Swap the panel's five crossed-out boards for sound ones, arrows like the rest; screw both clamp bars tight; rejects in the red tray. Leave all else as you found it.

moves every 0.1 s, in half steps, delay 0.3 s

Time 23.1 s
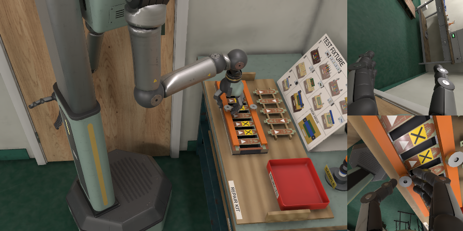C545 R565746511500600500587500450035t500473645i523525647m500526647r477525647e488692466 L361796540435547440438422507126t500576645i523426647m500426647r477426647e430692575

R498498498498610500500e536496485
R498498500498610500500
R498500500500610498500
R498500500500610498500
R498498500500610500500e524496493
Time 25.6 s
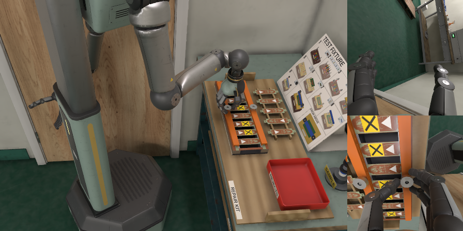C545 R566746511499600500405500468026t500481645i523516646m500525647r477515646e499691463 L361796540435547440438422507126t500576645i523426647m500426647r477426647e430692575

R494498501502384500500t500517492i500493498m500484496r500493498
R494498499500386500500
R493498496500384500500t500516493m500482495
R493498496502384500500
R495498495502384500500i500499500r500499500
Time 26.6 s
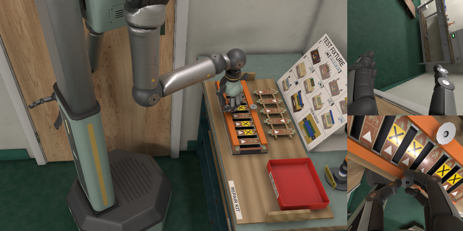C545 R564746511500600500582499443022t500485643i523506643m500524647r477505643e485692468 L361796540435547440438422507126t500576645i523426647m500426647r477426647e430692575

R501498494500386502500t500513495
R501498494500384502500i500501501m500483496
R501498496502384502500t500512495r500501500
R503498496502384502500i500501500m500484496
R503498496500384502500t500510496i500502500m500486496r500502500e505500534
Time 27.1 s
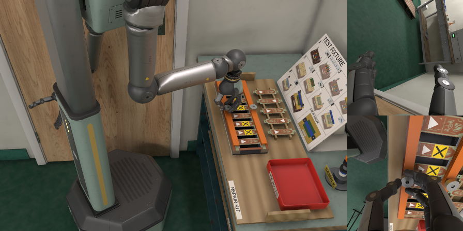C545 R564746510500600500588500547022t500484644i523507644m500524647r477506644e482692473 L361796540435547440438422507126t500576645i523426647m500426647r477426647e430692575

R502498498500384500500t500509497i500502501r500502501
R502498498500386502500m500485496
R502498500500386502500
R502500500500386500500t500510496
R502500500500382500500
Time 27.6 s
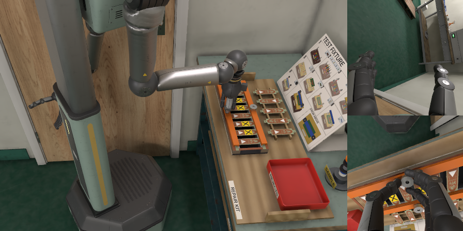C545 R565746509500600500496500600023t500484644i523509644m500524647r477508644e483692482 L361796540435547440438422507126t500576645i523426647m500426647r477426647e430692574

R502498502500384502500t500509497m500487497
R500498502500386502500t500508497r500501500e514496519
R499498504500384500500i500501500e507498504
R497500504500382500500t500508497e504500499
R498500502500384500500e502502498
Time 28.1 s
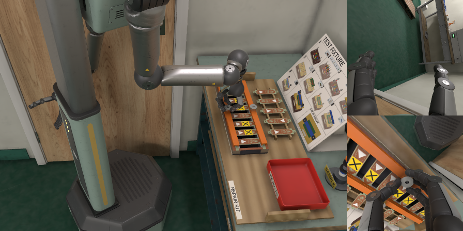C545 R566746510500600501409499542023t500483645i523509645m500524648r477508644e486691489 L361796540435547440438422507126t500576645i523426647m500426647r477426647e430692575

R497500504500384500500e498502498
R498498502500392500500t500509497e500500500
R496498501500432500500
R498500500i500499500
hold
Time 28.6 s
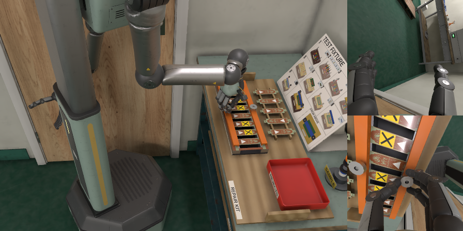C545 R566746511500600500421500439023t500483645i523510645m500524648r477509644e487691489 L361796540435547440438422507126t500576645i523426647m500426647r477426647e430692575

hold
R496500497500502500500t500507498m500490498
R495500495500504500500t500502499m500497499
R495500495500506500500t500500499i500501500m500501500e490502490
R493500494500510500500t500500499r500501500
R493500494500518500500t500500499i500502500m500502500r500502500
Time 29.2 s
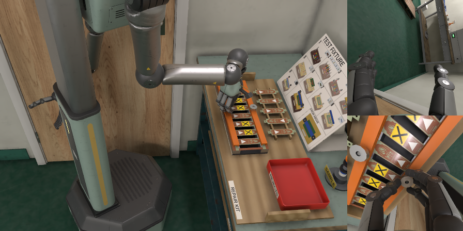C545 R566746511500600500427500432023t500483645i523509645m500523648r477509644e487691490 L361796540435547440438422507126t500576645i523426647m500426647r477426647e429692575

R495500495500530500500i500502500
R497500495500564500500t500499500i500504500m500504500r500504500
R498500498500600498500t500496500i500510501m500506500r500510501
R498498498498614498500t500494499i500512501m500505499r500513501
R499498496498618500500t500494499i500511501m500502499r500511501
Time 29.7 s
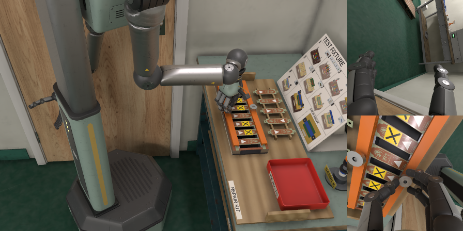C545 R565746511500600500414500449029t500478645i523511645m500525648r477511644e485691487 L361796540435547440438422507126t500576645i523426647m500426647r477426647e430692575

R498500500500618498500t500496500i500507501m500499499r500507501
R500500500500616498500t500499501m500497500
R498498500500614498500m500497500r500502501
R498498500500616498500t500501500m500497500
R498498500500616498500
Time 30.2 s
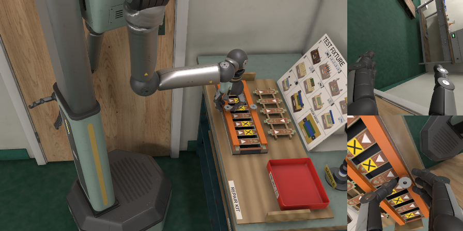C545 R565746511500600500414500552040t500472645i523524646m500529647r477524646e483692479 L361796540435547440438422507126t500576645i523426647m500426647r477426647e430692575

R500498498500614500500
R500498500500614500500m500499500
R500500500500616498500
R498500500500614498500
R498498498500614498500
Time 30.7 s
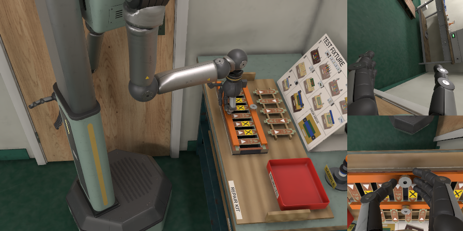C545 R565746511500600500508500600036t500473645i523525646m500526647r477525647e483692473 L361796540435547440438422507126t500576645i523426647m500426647r477426647e430692575

R498498498500616500500
R498498498500616500500
R500498500498614500500
R500500500498614500500
R498500500500616498500
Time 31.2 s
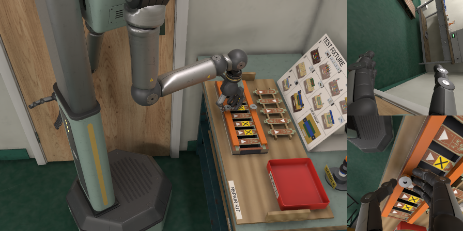C545 R565746510500600501593500537035t500473645i523525646m500526647r477525647e486692468 L361796540435547440438422507126t500576645i523426647m500426647r477426647e430692575

R498498498500616498500
R498498498500616498500
R498498498500616500500
R498498500500616500500
R498498500498616500500e542494486
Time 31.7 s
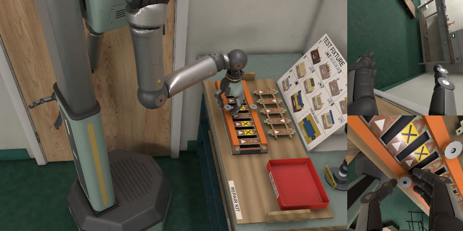C545 R565746510500600500575500434035t500473645i523525646m500526647r477525647e492692464 L361796540435547440438422507126t500576645i523426647m500426647r477426647e430692575

R498500500498614500500
R498500498500610498500e524496493
R498498500500610498500e509498498
R498498500500612500500e504498499
R498498500500612500500e502500498
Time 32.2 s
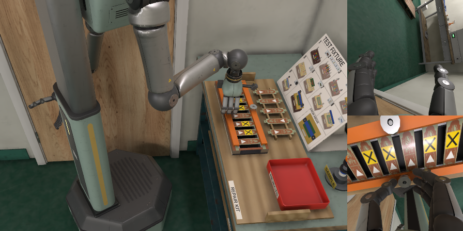C545 R565746510500600500476500403035t500473645i523525646m500526647r477525647e501690462 L361796540435547440438422507126t500576645i523426647m500426647r477426647e430692575

R498498500500610500500e502500498
R498498500500610500500e509498498
R498500500498610500500e513496497
R498500500500582500500
R498498500500536498500
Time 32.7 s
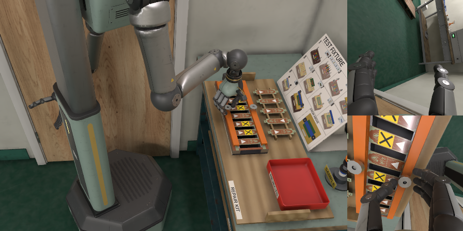C545 R565746511500600500404500473035t500473645i523525646m500526647r477525647e502690461 L361796540435547440438422507126t500576645i523426647m500426647r477426647e430692575

hold
hold
Rm500499500
R500498498500498500500t500504500i500497500m500496500r500496500
R502498498500496500500t500507500i500493500m500492500r500493500
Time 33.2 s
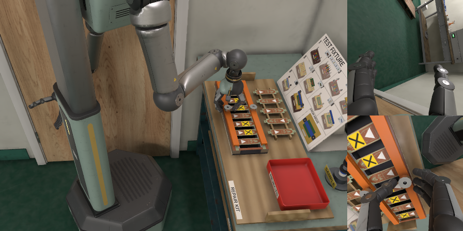C545 R565746510500600500402500521035t500473645i523525646m500526647r477525647e503690461 L361796540435547440438422507126t500576645i523426647m500426647r477426647e429692575

R504498499500492500500t500510500i500490500m500495500r500495500
R504498499500490500500t500505500i500495500m500498500r500495500
R502498498500484500500t500505500i500496500m500499499r500495500
R500500500500470500500t500503498i500499499m500495498r500498499
R500500502500436500500t500511496i500495498m500490497r500495498
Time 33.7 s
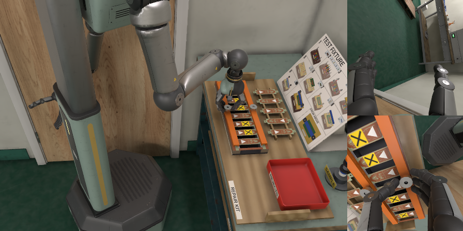C545 R566746510500600500401500515025t500480645i523517646m500523648r477520647e503690461 L361796540435547440438422507126t500576645i523426647m500426647r477426647e429692575

R497498504502402500500t500517492i500492497m500485496r500492497e463508513
R497498504502386500500t500518492i500492497m500485496r500492497
R495498503500384500500t500517492i500493498m500483495r500494498
R494498501500384500500m500482495r500496499
R492498500500384500500t500516493m500481495
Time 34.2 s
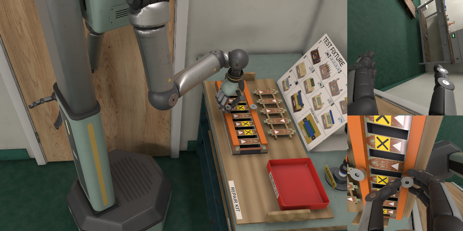C545 R566746511500600500414500449022t500484643i523510644m500524647r477511644e497691464 L361796540435547440438422507126t500576645i523426647m500426647r477426647e430692575

R492498498500384500500
R492498498500382500500t500517493
R493498496502384500500
R495498495502384502500t500516493e467502520
R495498495500388502500t500514494i500501501r500501501
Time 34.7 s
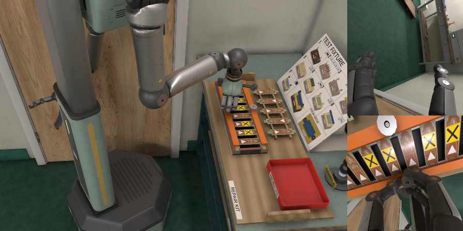C545 R565746512500600500508500400022t500485644i523506643m500524648r477507643e490692466 L361796540435547440438422507126t500576645i523426647m500426647r477426647e430692575

R495500493500390500500t500513495m500482495
R497500493502386500500t500512495i500502501r500502501
R497498493502386502500t500511496m500483496
R499500494502386502500t500510496i500502501m500485496r500502501
R499500494500382502500
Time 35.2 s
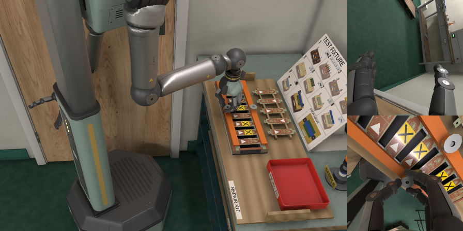C545 R564746511500600500592500461022t500484644i523507644m500524648r477508644e483692470 L361796540435547440438422507126t500576645i523426647m500426647r477426647e430692575

R501500494500384500500t500509497i500502501r500502501
R501500494502386502500t500508497m500486496
R503500496500386502500
R503500496500386502500t500507497i500501500m500487496r500501500
R503500496500384502500i500501500m500487496r500501500
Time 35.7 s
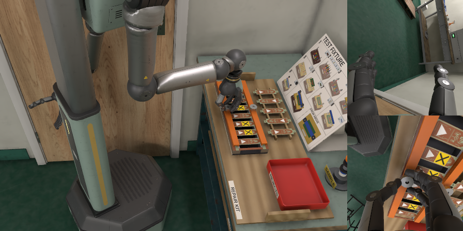C545 R564746510500600500576500565023t500484644i523509645m500524648r477510645e481692476 L361796540435547440438422507126t500576645i523426647m500426647r477426647e430692575

R504500499500384502500t500508497
R504500499500384502500t500509497m500486496
R502500500500384500500t500511496i500499500m500485496r500499500
R502500500500384500500t500512495i500498499r500498499
R502500500500386502500m500484496
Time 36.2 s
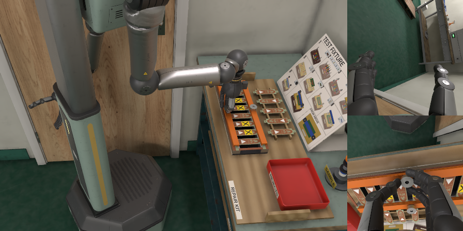C545 R565746510500600500477500597023t500483644i523510645m500524647r477511645e484692484 L361796540435547440438422507126t500576645i523426647m500426647r477426647e430692575

R502500502500386502500e512496519
R501500504500384500500t500511496e507498506
R499500504500384500500e502500498
R497500504500384500500e500500498
R497500504500384500500e498500498
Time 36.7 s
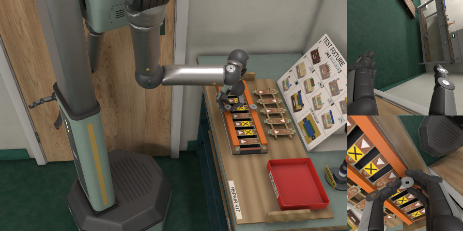C545 R566746510500600500403500522023t500484644i523509644m500524648r477510644e487691489 L361796540435547440438422507126t500576645i523426647m500426647r477426647e430692575

R498500502500390502500e498500498
R496500499500430500500
R496500499500472500500
hold
hold
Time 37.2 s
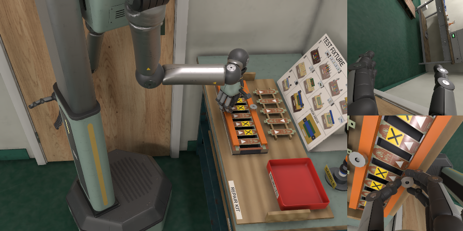C545 R566746511500600500426500433022t500484644i523509644m500524648r477510644e487691490 L361796540435547440438422507126t500576645i523426647m500426647r477426647e430692575

R496500497500504498500t500508497m500487496
R495500495500506498500t500503499m500495499
R493500494500508500500t500499500m500501500
R493500494500510500500i500501500r500501500
R493500494500518500500i500502500m500502500r500502500
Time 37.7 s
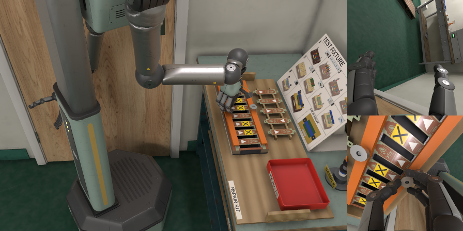C545 R566746511500600500427500432023t500483645i523509644m500523648r477510644e487691489 L361796540435547440438422507126t500576645i523426647m500426647r477426647e430692575

R495500495500532500500t500501499m500502500e491502484
R497500495500566500500t500500499i500504500m500503500r500504500
R497500495500600500500t500496499i500509501m500506500r500509501
R496500497500614500500t500493499i500512502m500505499r500512502
R498500498498616498500t500494499i500511502m500502499r500510502
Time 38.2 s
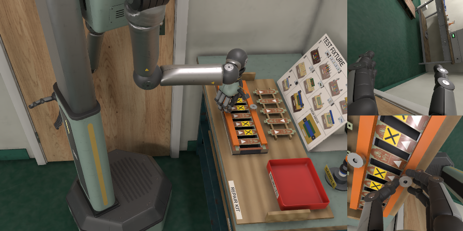C545 R565746511500600500410500457030t500479645i523511644m500526648r477512644e485691487 L361796540435547440438422507126t500576645i523426647m500426647r477426647e429692575

R498498498498618498500t500495499i500508501m500498499r500507501
R500498498500618498500t500499501i500505501m500497500r500504501
R500498500500616498500m500496500
R500498500500616498500
R500498500500616498500t500501500
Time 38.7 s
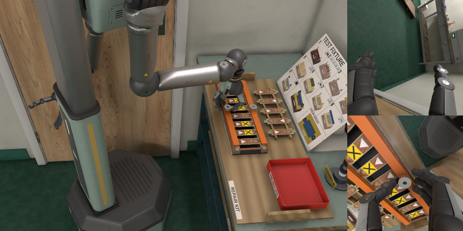C545 R565746510500600500421500561039t500471644i523524646m500528647r477524646e482692479 L361796540435547440438422507126t500576645i523426647m500426647r477426647e430692575

R498500500500614500500
R498500500500616500500
R498498500500614498500
R498498500500616498500
R500498498500614498500
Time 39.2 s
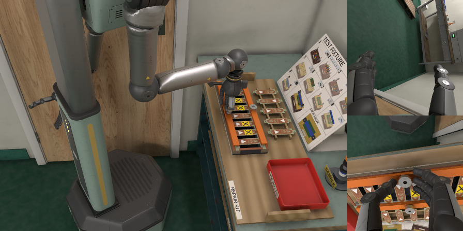C545 R565746511500600500519500598035t500473645i523525646m500525647r477525647e483692473 L361796540435547440438422507126t500576645i523426647m500426647r477426647e430692575

R500498498500614500500
R498498498500614500500
R498500500498616500500
R498500500498616498500
R498498500500616498500
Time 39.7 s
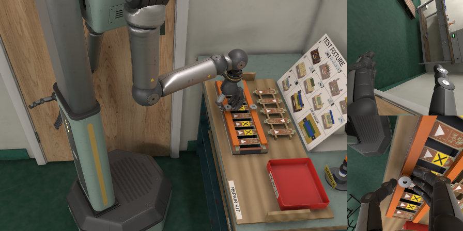C545 R565746511500600500596500527035t500473645i523525646m500525647r477525647e486692468 L361796540435547440438422507126t500576645i523426647m500426647r477426647e430692575

R498498498500614498500
R498498498500618500500
R498498498500618500500e537496487
R500498500500616500500
R498498500498616498500
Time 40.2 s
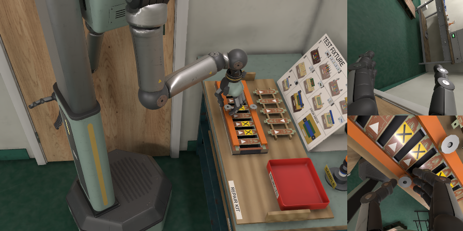C545 R565746510500600500567500426035t500473645i523525646m500525647r477525647e492692464 L361796540435547440438422507126t500576645i523426647m500426647r477426647e430692575

R498498500498614498500
R498500498500610500500
R498498500500610500500e508498500
R498498500500608500500e496502501
R496498501500610498500e500500500
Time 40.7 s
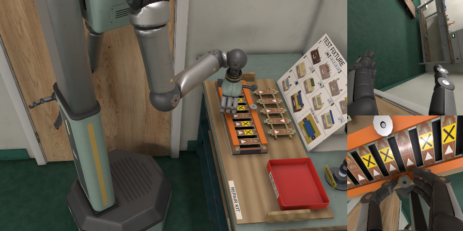C545 R565746510500600500465500406035t500473645i523525646m500525647r477525647e502690461 L361796540435547440438422507126t500576645i523426647m500426647r477426647e429692575

R498498500500612498500e502500498
R498498498500610500500e506500499
R498500500500608500500e509498498
R498500500500580500500
R498498500500538500500
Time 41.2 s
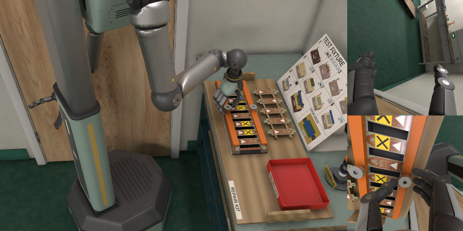C545 R565746510500600500401500484035t500473645i523525646m500525647r477525647e502690461 L361796540435547440438422507126t500576645i523426647m500426647r477426647e430692575

hold
hold
Rm500499500r500499500
R502498498500498500500t500504500i500497500m500496500r500496500
R504498499500496500500t500507500i500493500m500495500r500495500
R504500499500492500500t500510500i500490500m500495500r500495500
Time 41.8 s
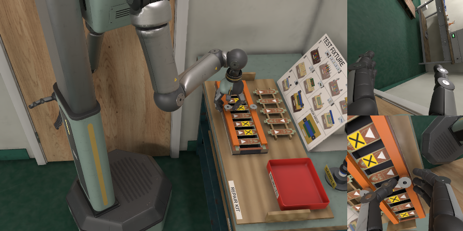C545 R565746511500600500402500520035t500473645i523525646m500525647r477525647e504690460 L361796540435547440438422507126t500576645i523426647m500426647r477426647e430692575

R502500498500490500500t500505500i500495500m500499500r500495500
R502498498500484500500t500505500i500495500r500495500
R500498498500470500500t500503499i500499500m500496499r500499500
R500500500500436500500t500510496i500495498m500491497r500496498
R498500502500402500500t500517493i500492497m500486496r500493497
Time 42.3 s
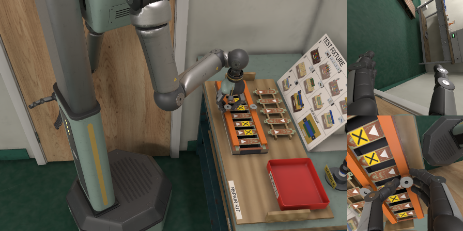C545 R566746511499600500401499511026t500480645i523517647m500524647r477518647e504690461 L361796540435547440438422507126t500576645i523426647m500426647r477426647e430692575

R497498504500388500500t500519491i500491496m500485495r500491496
R495498503502382500500t500518492i500493498m500484496r500493498
R494498501502384500500m500483495
R492498500502384500500m500482495
R492498498500384500500i500498500m500481495r500498500
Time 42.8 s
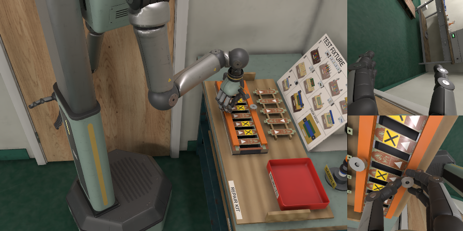C545 R566746511500600500428500431023t500485644i523508643m500525647r477510643e497691464 L361796540435547440438422507126t500576645i523426647m500426647r477426647e430692575

R493498496500382500500
R493498496502384500500
R493498494502384500500t500515494i500501500m500482495r500501500
R495498493500384500500t500514494
R495498493500384502500t500513495m500483496
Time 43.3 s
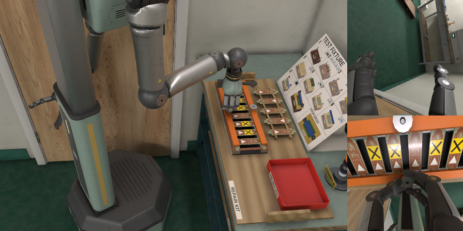C545 R565746512500600500529500404023t500485644i523505643m500525647r477507643e489692466 L361796540435547440438422507126t500576645i523426647m500426647r477426647e430692575

R497500493502384502500i500502501m500484496r500502501
R497500493502386502500t500513495
R499500494500384500500e482500527
R499500494500382502500t500512495
R501500494502382502500i500501500m500485495r500501500
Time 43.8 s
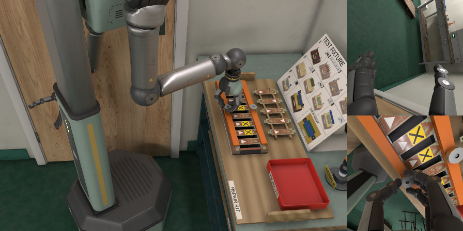C545 R564746511500600500598500483023t500484644i523507644m500525648r477509644e483692470 L361796540435547440438422507126t500576645i523426647m500426647r477426647e430692575

R503500495502382502500t500511496m500485496
R503500495500384502500t500510496m500486496
R503500496500384502500t500511496m500485496
R504500499500384502500t500512495
R504500499500384502500t500513495i500499500m500484496r500499500
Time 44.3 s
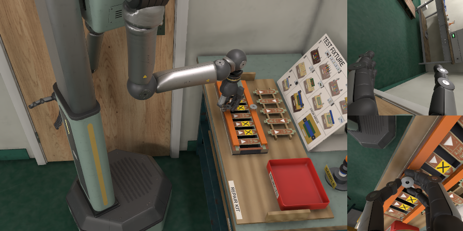C545 R564746510500600500559500581023t500484644i523508644m500525647r477510644e481692477 L361796540435547440438422507126t500576645i523426647m500426647r477426647e429692575

R504500501500386500500
R502500500500384500500
R502500502500384502500t500511495
R502500502500386502500
R501500504500384502500t500509497i500501501m500484496r500501501e511498517
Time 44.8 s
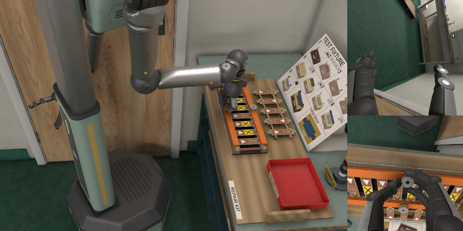C545 R566746509501600500454500589023t500485644i523507644m500525648r477509644e484692485 L361796540435547440438422507126t500576645i523426647m500426647r477426647e429692575

R499500504500384502500e505500503
R497498504500386500500t500508497e500500498
R497496504500388500500t500508497i500501500m500487496r500501500e498500498
R498496502500388500500t500507497i500502500r500502500e497500495
R498494502500392500500t500506498m500488497e496500497
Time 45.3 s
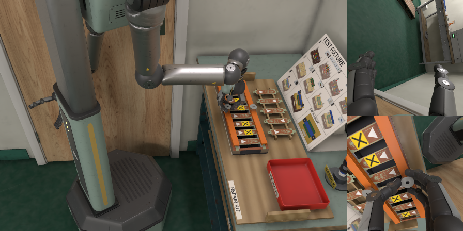C545 R566745511500600500400500499023t500484644i523508645m500525648r477510645e486691489 L361796540435547440438422507126t500576645i523426647m500426647r477426647e430692575

R498494502500428500500m500487496
R498498500500472500500t500509497i500499500m500486496r500499500
Rr500499500
Rt500505499i500501501m500488497r500501501
R498498500t500503499i500503501m500489497r500503501e497502495
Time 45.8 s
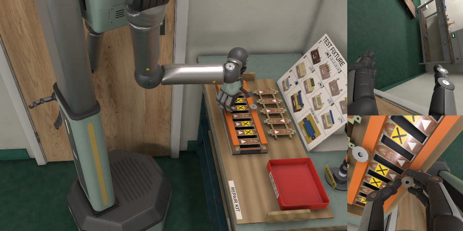C545 R566745511500600500428500431023t500484645i523510645m500525648r477512645e486691489 L361796540435547440438422507126t500576645i523426647m500426647r477426647e429692575

Rt500502499e494502489
Rm500490497
Re495502485
R498496500498500502500t500506498
R500494500495500505500t500507498
